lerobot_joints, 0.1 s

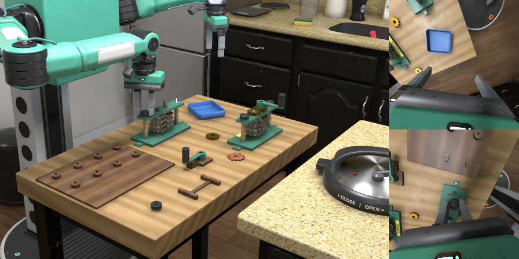R joints 91 31 -92 118 -90 88 153, 466 -70 103, 1 0 -100, -91 -41 -1, 27. L joints 109 72 -94 127 -77 97 -69, 436 330 203, 1 -1 -100, -82 58 -2, 110. Torso joints 614. Base. Camera 1487 -1198 699, -55 74 -40, 80 60 1
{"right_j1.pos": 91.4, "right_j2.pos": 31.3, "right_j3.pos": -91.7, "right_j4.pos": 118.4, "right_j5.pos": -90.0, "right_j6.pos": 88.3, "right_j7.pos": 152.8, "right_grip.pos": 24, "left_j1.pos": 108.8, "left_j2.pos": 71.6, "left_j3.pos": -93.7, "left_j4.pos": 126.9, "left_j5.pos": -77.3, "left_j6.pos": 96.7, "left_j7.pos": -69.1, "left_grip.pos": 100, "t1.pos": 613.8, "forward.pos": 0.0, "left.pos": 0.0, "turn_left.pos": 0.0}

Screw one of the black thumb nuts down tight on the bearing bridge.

{"right_j1.pos": 91.4, "right_j2.pos": 31.3, "right_j3.pos": -91.7, "right_j4.pos": 118.4, "right_j5.pos": -89.9, "right_j6.pos": 88.4, "right_j7.pos": 153.0, "right_grip.pos": 15, "left_j1.pos": 108.8, "left_j2.pos": 71.5, "left_j3.pos": -93.7, "left_j4.pos": 126.9, "left_j5.pos": -77.3, "left_j6.pos": 96.7, "left_j7.pos": -69.1, "left_grip.pos": 100, "t1.pos": 613.8, "forward.pos": 0.1, "left.pos": -0.1, "turn_left.pos": 0.0}
